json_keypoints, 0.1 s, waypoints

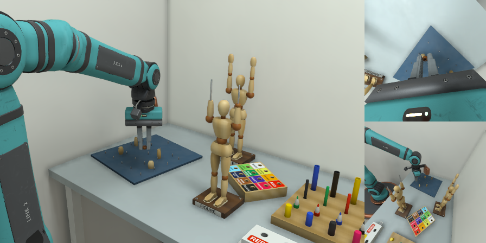R 521 150 108, 0 0 -100, -71 71 0, 13. Camera -200 -627 577, 71 61 -34, 66 -75 2
{"arm": {"points": [521.1, 149.6, 228.4, 533.0, 138.1, 108.4, 509.8, 161.5, 108.4]}}

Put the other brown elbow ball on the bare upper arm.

{"arm": {"points": [525.2, 107.9, 326.3, 532.8, 100.5, 206.4, 518.7, 114.7, 206.3]}}
